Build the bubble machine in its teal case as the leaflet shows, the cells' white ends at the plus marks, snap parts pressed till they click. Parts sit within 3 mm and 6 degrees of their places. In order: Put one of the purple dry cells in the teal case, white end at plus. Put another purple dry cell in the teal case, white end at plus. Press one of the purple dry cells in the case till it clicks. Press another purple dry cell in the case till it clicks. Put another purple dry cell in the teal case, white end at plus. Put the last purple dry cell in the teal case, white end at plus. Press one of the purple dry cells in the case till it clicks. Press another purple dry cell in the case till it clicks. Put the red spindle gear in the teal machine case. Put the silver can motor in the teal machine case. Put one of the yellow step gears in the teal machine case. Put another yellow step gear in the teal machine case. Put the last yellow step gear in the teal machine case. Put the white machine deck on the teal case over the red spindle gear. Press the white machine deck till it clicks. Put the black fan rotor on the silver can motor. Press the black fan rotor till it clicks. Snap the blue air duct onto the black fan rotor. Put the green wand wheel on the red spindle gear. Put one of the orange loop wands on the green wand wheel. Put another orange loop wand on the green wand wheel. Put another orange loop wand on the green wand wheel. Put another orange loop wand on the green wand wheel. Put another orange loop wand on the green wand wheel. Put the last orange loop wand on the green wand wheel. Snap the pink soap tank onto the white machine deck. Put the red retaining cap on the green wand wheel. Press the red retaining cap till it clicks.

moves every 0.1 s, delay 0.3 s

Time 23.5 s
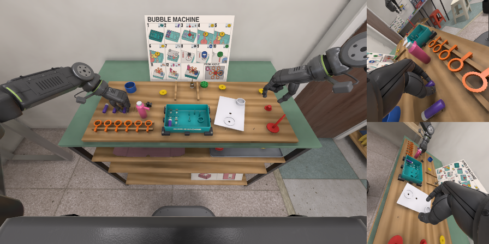C555 R572586336500600500414500550020t512517604i512562605m506537562r492534556l482533550e626543260 L433625353500600500400500500004t513473605i513449606m506463562r492466555l482467550e391560288 E500554

L505478498500500503500i502513495r500500497
L513463497500500507500t501485495i502513495m500500497l501500498e500476502
L523453495500500510500r500500498
L532447494500500513500m500500497r500500498l500500498
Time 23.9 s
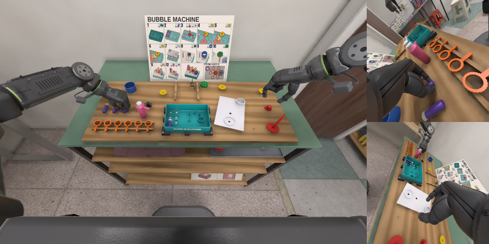C555 R572586336500600500414500550020t512517604i512562605m506537562r492534556l482533550e626543260 L433624353500600500400500500002t513472604i513450605m506463560r492466554l482467549e391559288 E500554

L540447492500500515500t502486495r500500498l500500498
L549457491500500516500
L557470489500500516500m500500498r500500498l500500498e531470524
L564487488500500516500e540475529
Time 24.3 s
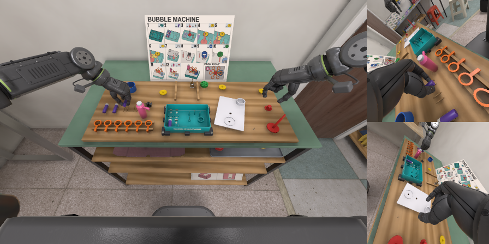C555 R572586336500600500414500550020t512517604i512562605m506537562r492534556l482533550e626543260 L441609352488599500401488500002t513471604i513450605m506463557r492466551l483467546e392548290 E500554

L567500487500500515500e547480531
L568510487500500515500m500500498r500499498l500499499e554486532
L567516487501500515500e562491532
L563523488501500515500e565497529
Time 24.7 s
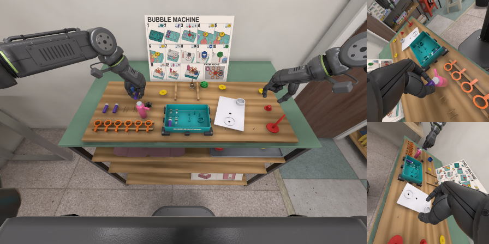C555 R572586336500600500414500550020t512517604i512562605m506537562r492534556l482533550e626543260 L456600350472596500404472500002t513471604i513450605m506463555r492467549l482467545e400541296 E500554

L556529489501500514500e564503524
L539535491501500513500m500499499r499499499l500499499
L522539494501500511500
L508536497
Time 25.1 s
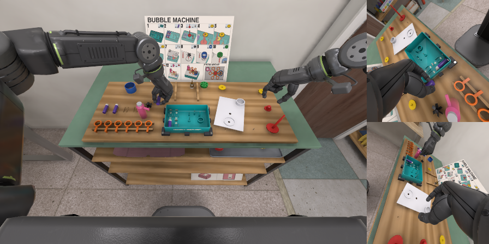C555 R572587336500600500414500550020t512517604i512562605m506537562r492534556l482533550e626543260 L480606346453588499412453500002t513471604i513450605m506463553r492466548l482466544e424538309 E500554

L501530498
L499519499
hold
L499502499500500500500
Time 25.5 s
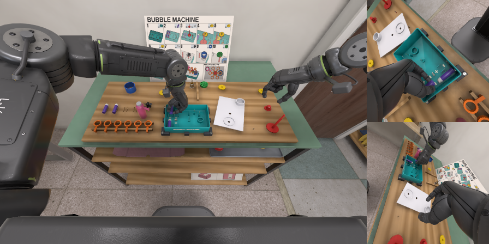C555 R572587336500600500414500550020t512517604i512562605m506537562r492534556l482533550e626543260 L488618345443582499418443499002t513471604i513450605m506462552r491465547l482465543e434543312 E500554

hold
hold
hold
hold
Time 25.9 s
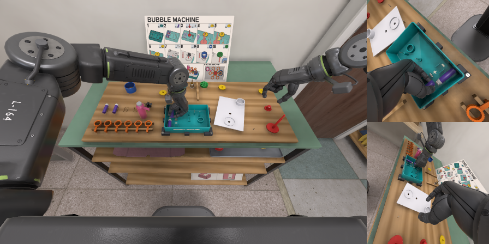C555 R572587336500600500414500550020t512517604i512562605m506537562r492534556l482533550e626543260 L488621345443582499418443499002t513471604i513450605m506462552r491465547l482465543e434544312 E500554

hold
L496504499500501500500
L493508498
L493508498
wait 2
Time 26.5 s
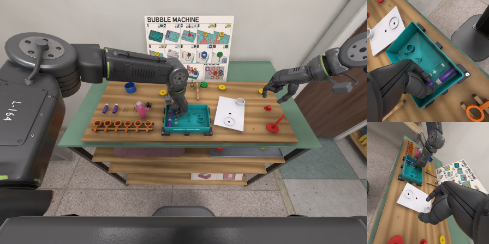C555 R572587336500600500414500550020t512517604i512562605m506537562r492534556l482533550e626543260 L487623345443582499418443500002t513471604i513450605m506462552r491465547l482465543e434545312 E500554

Lt503486495r500499500
hold
hold
L499500499t501493498i501507498
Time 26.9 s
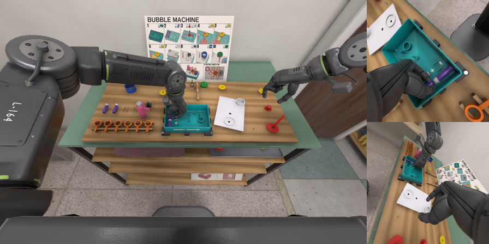C555 R572587336500600500414500550020t512517604i512562605m506537562r492534556l482533550e626543260 L486624344443582500418443500002t513471604i514450605m506462552r491465547l482465543e433546312 E500554

Lt499500500i500500501r500501500
Lt500501500i500499500
Lt500501500i500498500
Lt500501500
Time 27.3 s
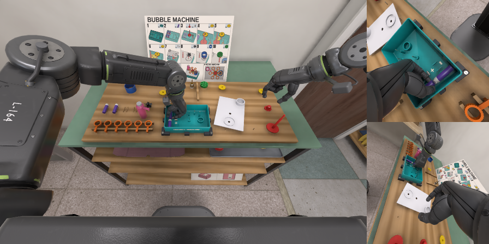C555 R572587336500600500414500550020t512517604i512562605m506537562r492534556l482533550e626543260 L486624344443582500418443500004t513472604i513449605m506462552r491464547l482465543e433546312 E500554

Li500499500
L501495499
L504489499
L507486499e506492500
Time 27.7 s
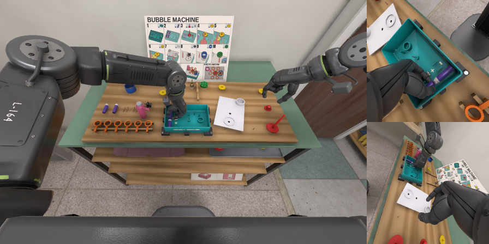C555 R572587336500600500414500550020t512517604i512562605m506537562r492534556l482533550e626543260 L486624344443582500418443500005t513473604i514449605m506462552r492465547l482465543e433546312 E500554

L507486499t500501500m500500501e507491500
L505490499m500501504r500501503l500501501
Li499499500m500500505l500502504
Lm499501506r500501506l500501503
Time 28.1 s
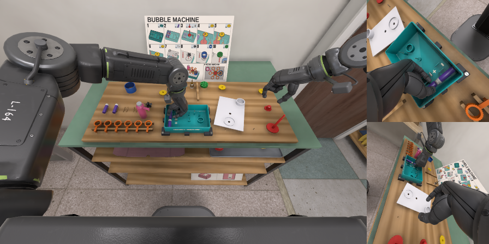C555 R572587336500600500414500550020t512517604i512562605m506537562r492534556l482533550e626543260 L488620344443582500418443500006t513474604i514448605m506462553r492465547l482465543e434543312 E500554

Ll501501505
Lt500501500m500499503
Lm500500502r500500502l500500503
L500499499500500498500t500506500i500494500m500500502r500500502
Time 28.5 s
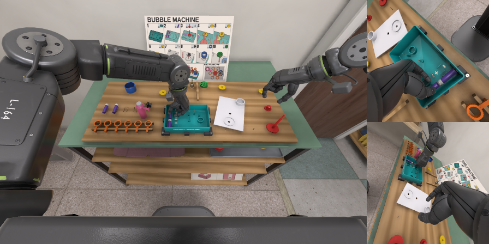C555 R572587336500600500414500550020t512517604i512562605m506537562r492534556l482533550e626543260 L489619345443582500418443500006t513474604i513447605m505464559r492467553l482467547e435543312 E500554

L500499500500500495500t500509500i500491500l500500501
L500499502500500490500m500500501
L500499503500500484500m500500501
L500500504500500480500
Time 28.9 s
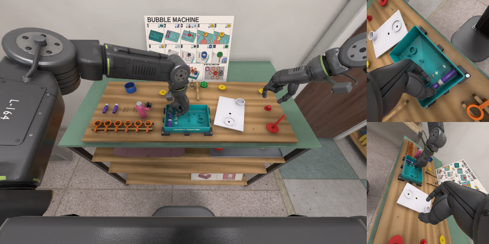C555 R572587336500600500414500550020t512517604i512562605m506537562r492534556l482533550e626543260 L489619345444583500417444500014t513479604i513442605m505463561r492467555l482467550e434543312 E500554

L500500505500499477500
L500500505500499477500
L500500505500499478500
L500502504500500482500
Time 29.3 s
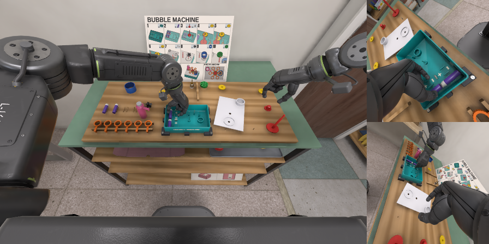C555 R572587336500600500414500550020t512517604i512562605m506537562r492534556l482533550e626543260 L490619346462592500408462500020t513484604i513438605m505463562r492467555l482467550e426547311 E500554

L500506503500500487500
L500512502500500492500e495514498
L500517500e499511499
L500516499e503508501
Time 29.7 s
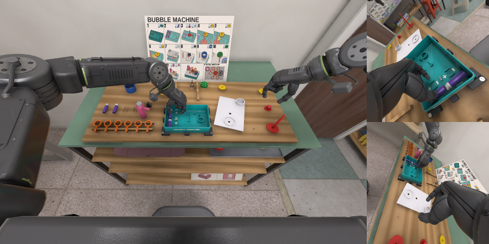C555 R572587336500600500414500550020t512517604i512562605m506537562r492534556l482533550e626543260 L491620348482598500402482500020t513484604i513438605m505463562r492467555l482467550e418553308 E500554

L499512499
L499503499t500496500
L499493500500500499500
L499487495t500494500
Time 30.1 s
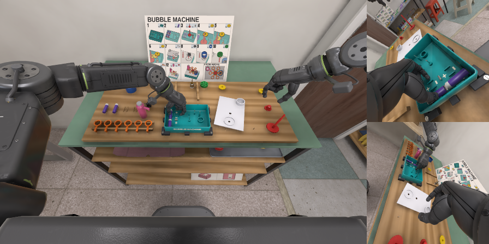C555 R572586336500600500414500550020t512517604i512562605m506537562r492534556l482533550e626543260 L491624349486599500401486499025t512488604i513438605m505463562r492467555l482467550e418555309 E500554

L499486487t500494500
L499489475t500498500
L499494465t500501500
L499500464e488491494
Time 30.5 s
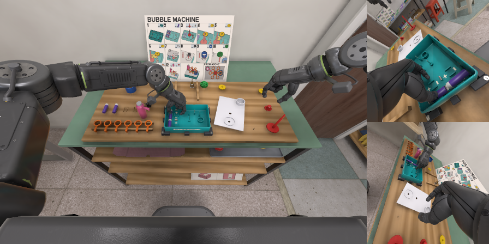C555 R572587336500600500414500550020t512517604i512562605m506537562r492534556l482533550e626543260 L491621347486599500401486499020t512483604i513438605m505463562r492467555l482467550e417554307 E500554

L499507472e492495496
L499512482e498500499
L499516491e500508501
L499515495
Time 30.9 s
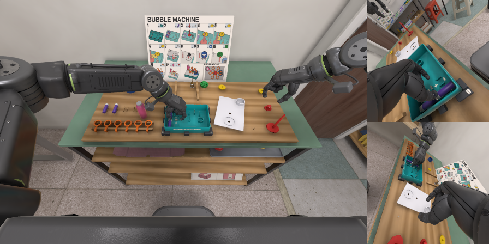C555 R572586336500600500414500550020t512517604i512562605m506537562r492534556l482533550e626543260 L492620337486599500401486499020t512484604i513438605m505463562r492467555l482467550e412551306 E500554

hold
Lt504496500
Lt505495500
Lt506494500
